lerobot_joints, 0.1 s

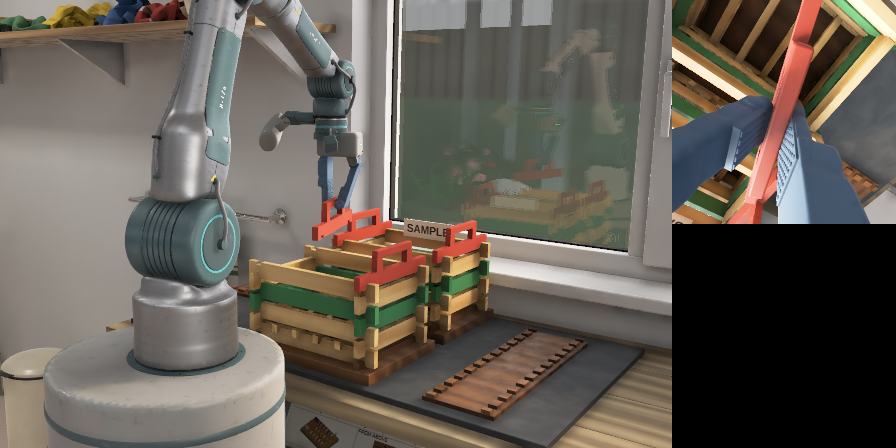R joints -30 12 109 0 59 -9, 434 232 288, 0 0 -100, -63 78 0, 11. Torso joints 200. Base. Camera -356 -987 526, 54 82 -18, 84 -55 1
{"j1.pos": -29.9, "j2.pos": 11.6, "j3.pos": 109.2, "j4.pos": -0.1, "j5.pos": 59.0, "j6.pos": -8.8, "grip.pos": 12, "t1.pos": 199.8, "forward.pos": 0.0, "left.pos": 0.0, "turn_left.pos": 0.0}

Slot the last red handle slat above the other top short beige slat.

{"j1.pos": -36.0, "j2.pos": 10.7, "j3.pos": 112.5, "j4.pos": 0.6, "j5.pos": 56.4, "j6.pos": 6.5, "grip.pos": 0, "t1.pos": 199.8, "forward.pos": 0.2, "left.pos": 0.1, "turn_left.pos": 0.0}
